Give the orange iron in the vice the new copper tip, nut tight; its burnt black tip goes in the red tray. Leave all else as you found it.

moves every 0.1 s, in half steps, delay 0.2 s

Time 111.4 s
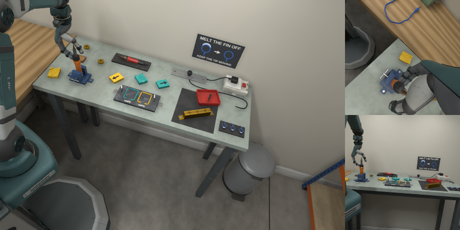C552 R417674459554580474428560535049t515516624i524578625m506581626e404587382

R508500499500618500500i500497500m500489498
R508500496500618500500
R506500495500620500500m499488498
R505500494500618500500m499488498
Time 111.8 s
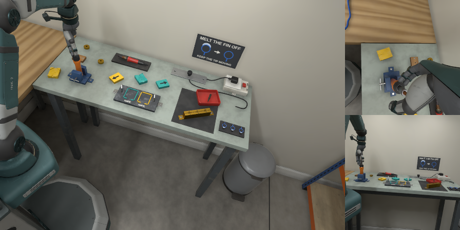C552 R417674458517580442478560577048t515516624i524578625m507581626e407587383

R503500492500618500500m499487498
R502500491499618502500
R500500490497618500500
R497500490497618500500m500487497
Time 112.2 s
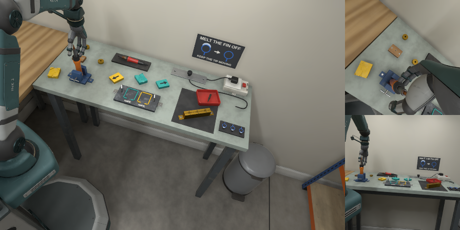C552 R416674459468580450542559568048t515516624i524577625m506580626e408585380

R494502491497616500500m500486497
R493502492499616502500
R492502494497618500500i500499500m499485496
R489500494497618500500m499485496
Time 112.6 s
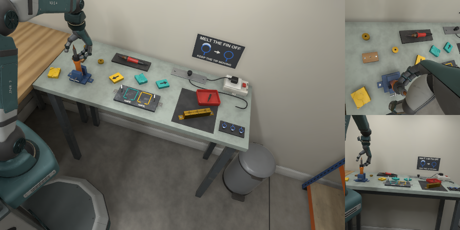C552 R416674460441580489579560515048t515516624i524577625m507581626e408583375

R490500497500618500500m499484496
R488502499500608500500t500492500i499508500m499491497
R487502500498588499500i499509500m498492498
R489502504500560500500i499509500m499493498
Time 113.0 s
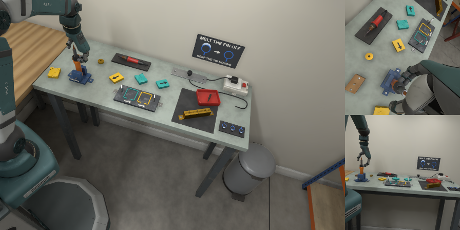C552 R416674460452580537564561452048t515516624i524577625m507581625e406581371

R496502505500530500500i500503500m499493499
Rm501494499
Ri501499500m501495499
Rm501496500
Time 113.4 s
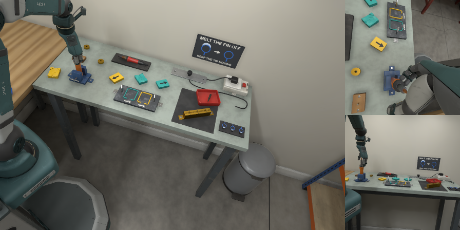C552 R415674460468580550543560432060t515508624i523586625m505581624e405581371

R499500504500488500500m501497500
R501500506502460501500m502498500
R502502504503432500500m502499500
R505506504503410500500m502499500
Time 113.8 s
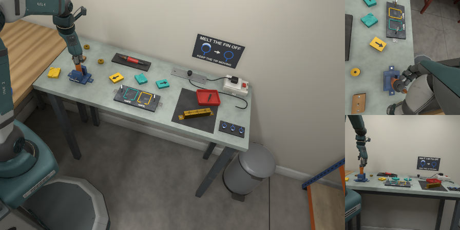C552 R415674460464580548547560435060t515508624i524586625m505581625e405581371

R506510505507398498500m502500500
R508512506511394496500
R506512502513394492500m501501501
R504512501517396488500
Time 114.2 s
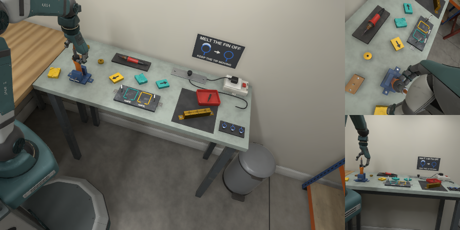C552 R415676460443580519577560479061t515508624i524586625m507582625e407582373

R502514504519398484500t500511500i500489500m500496501
R500514507520400480500t500512500i500488500m499495500
R498508506521400476500t500511500i500489500m499495500
R496502505522400471500t500498500m499495500
